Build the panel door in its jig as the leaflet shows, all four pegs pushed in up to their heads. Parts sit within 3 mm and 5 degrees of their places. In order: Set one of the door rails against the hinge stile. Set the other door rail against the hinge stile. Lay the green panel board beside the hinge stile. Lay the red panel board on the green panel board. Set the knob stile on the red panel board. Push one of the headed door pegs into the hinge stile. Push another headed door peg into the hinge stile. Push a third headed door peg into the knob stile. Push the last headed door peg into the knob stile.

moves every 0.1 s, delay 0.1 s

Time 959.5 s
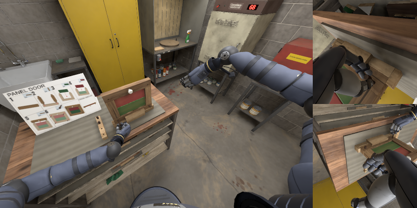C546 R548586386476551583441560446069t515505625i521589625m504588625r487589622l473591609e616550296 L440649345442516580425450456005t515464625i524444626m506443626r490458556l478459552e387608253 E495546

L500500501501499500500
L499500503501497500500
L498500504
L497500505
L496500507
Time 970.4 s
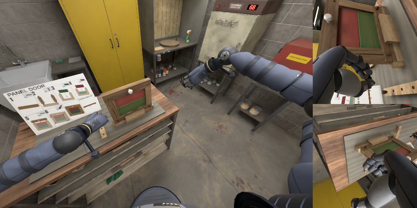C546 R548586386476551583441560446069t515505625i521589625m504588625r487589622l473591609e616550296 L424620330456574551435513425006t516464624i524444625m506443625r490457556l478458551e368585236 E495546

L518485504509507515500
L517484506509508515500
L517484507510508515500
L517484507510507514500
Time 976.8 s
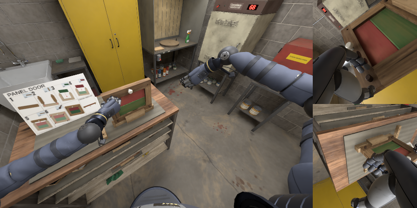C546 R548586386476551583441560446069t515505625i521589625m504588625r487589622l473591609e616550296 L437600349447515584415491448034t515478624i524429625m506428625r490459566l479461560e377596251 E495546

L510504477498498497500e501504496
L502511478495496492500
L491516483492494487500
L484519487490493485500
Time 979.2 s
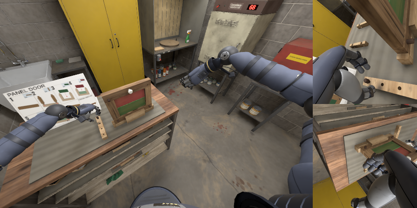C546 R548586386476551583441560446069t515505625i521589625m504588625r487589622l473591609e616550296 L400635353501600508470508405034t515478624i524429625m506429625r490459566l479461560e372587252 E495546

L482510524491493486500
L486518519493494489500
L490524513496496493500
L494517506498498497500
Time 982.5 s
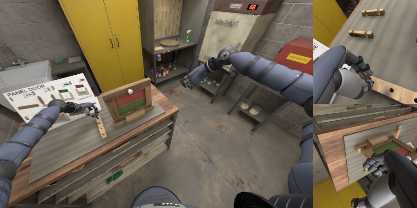C546 R548586386476551583441560446069t515505625i521589625m504588625r487589622l473591609e616550296 L393641362521598496481500402006t515466624i524445625m506444625r490460560l479460555e377590261 E495546

L522481470507505511500
L528485462508507513500r500499498l500499498
L530487460509508513500t500492498i499504499m500505498
L531488460509508513500t500491497m500506497
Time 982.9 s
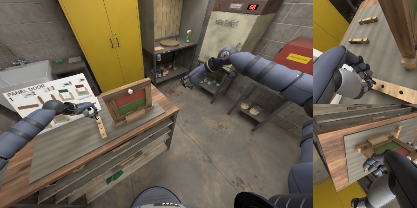C546 R548586386475551582441560446069t515505625i521589625m504588625r487589622l473591609e616550296 L401634352507600504474506404006t515466624i524445625m506444626r491460559l479460553e370585250 E495546

L532489461509508513500r499499499l500499499
L532489466508507513500i499504498
L532489471508507514500r499499499
L535488481509507514500r500499499
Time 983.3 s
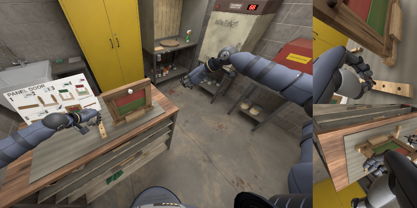C546 R548586386475551582441560446069t515505625i521589625m504588625r487589622l473591609e616550296 L415628335485597520460512409005t515466623i523446625m507444625r490459557l478458551e366578238 E495546

L537488491509507514500
L539488502509507514500
L541488511509508514500
L543488516509508514500t500494499i500502500m499504498r500499499
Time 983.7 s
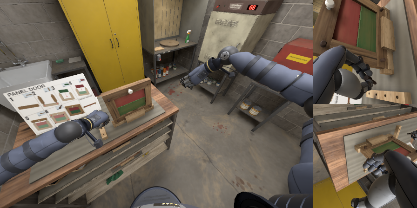C546 R548586386476551583441560446069t515505625i521589625m504588625r487589622l473591609e616550297 L429623332470589533449515415005t515466623i523446625m507444625r490458556l478458551e370587243 E495546

L544489519508507514500r500499500
L544489519509507514500
L544488519509507514500
L543488518509507514500
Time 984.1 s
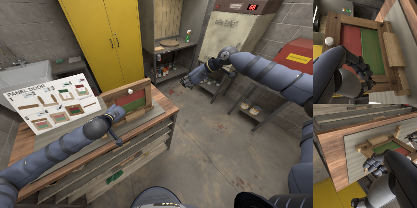C546 R548586386476551583441560446069t515505625i521589625m504588625r487589622l473591609e616550296 L447618340457576548437513423006t515466624i524446625m506444625r490457556l478458551e384601260 E495546

L542489519509507513500e535507535
L541489520509508513500e533502533
L540489521509508514500e533499530
L539488523510507514500t499492498i499503499m500505498e533497528
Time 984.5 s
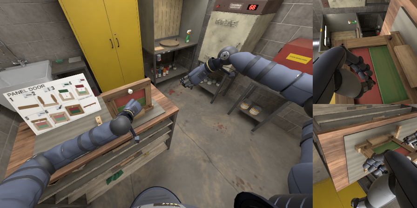C546 R548586386476551583441560446069t515505625i521589625m504588625r487589622l473591609e616550296 L465612349449559563427508432006t515466624i524446625m506444625r490457556l478458551e400605276 E495546

L538488525510507513500t500491497i499504498m500506497e531493527
L536488527509508513500
L534487529509508514500t500491497
L533487530509508514500
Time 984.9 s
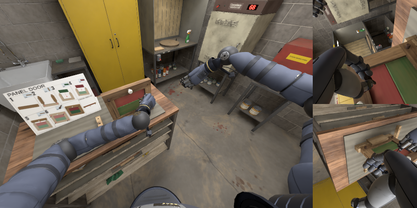C546 R548586386476551583441560446069t515505625i521589625m504588625r487589622l473591609e616550296 L484605363446535576418499442005t515465624i524446625m506444625r490457556l478458551e417601291 E495546

L530488529508507512500
L517492525506505508500
L503496519503503504500
L497499510
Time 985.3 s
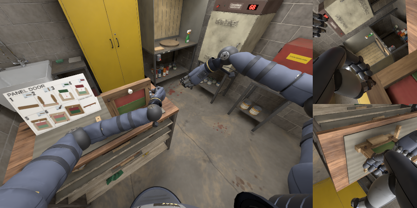C546 R548586386476551583441560446069t515505625i521589625m504588625r487589622l473591609e615550296 L494600375448517583415491448005t515465624i524446625m506444625r490457556l478458551e424597296 E495546

L497500503t499494498i499501499m500504498
hold
hold
L500498501i500502500m500505498
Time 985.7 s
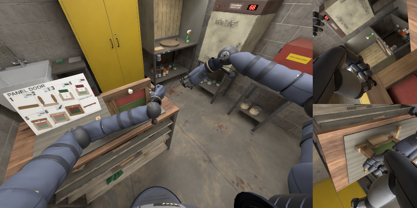C546 R548586386476551583441560446069t515505625i521589625m504588625r487589622l473591609e616550296 L493600377448517584414491449006t515465624i523445625m506444626r490457556l478458551e424596296 E495546

L499497502
L498497502
L498499502
L498500502
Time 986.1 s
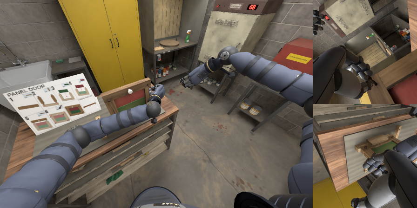C546 R548586386476551583441560446069t515505625i521589625m504588625r487589622l473591609e616550296 L493599377448517584414492449006t515465624i524445625m506444626r490457556l478458551e424596297 E495546

L499500502
L499499502i499503499
L499499502t500493498m500506497
L498500503
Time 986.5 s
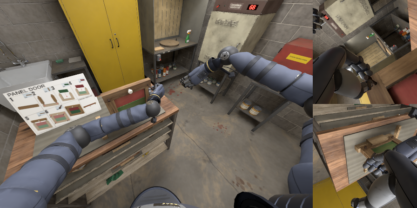C546 R548586386476551583441560446069t515505625i521589625m504588625r487589622l473591609e616550296 L492599378448517584414492449006t515465624i524445625m506444626r490457556l478458551e423596297 E495546

L498500503
hold
L499500500
hold
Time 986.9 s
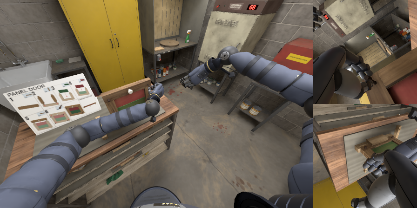C546 R548586386476551583441560446069t515505625i521589625m504588625r487589622l473591609e616550296 L492599379448517584414492449005t515465624i524446625m507444625r490457556l478458551e423595297 E495546

hold
L499502501503500502500
L498504503506499504500
L497504504505499503500
L497501505
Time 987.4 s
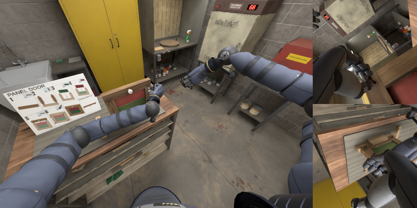C546 R548586386476551583441560446069t515505625i521589625m504588625r487589622l473591609e616550296 L491600380447512584415491448006t515465624i524446625m507444625r490457556l478458551e423596296 E495546

L495500507
L494499508
L494500508
L494500508e497494503
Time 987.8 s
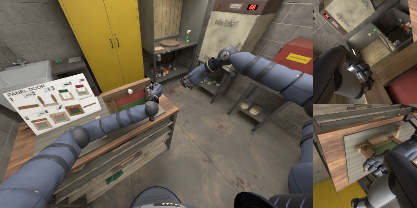C546 R548586386476551583441560446069t515505625i521589625m504588625r487589622l473591609e616550296 L489600383447510584415491448005t515465624i524446625m507444625r490457556l478458551e422596296 E495546

L494499509
L495499508
L497499504
hold
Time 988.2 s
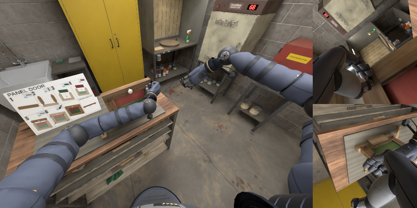C546 R548586386476551583441560446069t515505625i521589625m504588625r487589622l473591609e616550296 L487600387447510584415491448005t515465624i524446625m507444625r490457556l478458551e421594297 E495546

hold
L500500500t500495498i500502499m499504498
Lt500498500i500501500m500502500
Lt500501500i500499500m500499500
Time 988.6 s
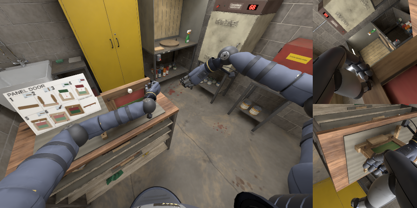C546 R548586386476551583441560446069t515505625i521589625m504588625r487589622l473591609e616550296 L487600387447510584415491448006t515466624i524446625m506444625r490457556l478458551e421594297 E495546

Lt500502500i500497500m500498500
Lt500503500i500496500m500497500
Lt500504500i500495500m500496500
Lt500509500i500488500m500487499r500501502l500502504
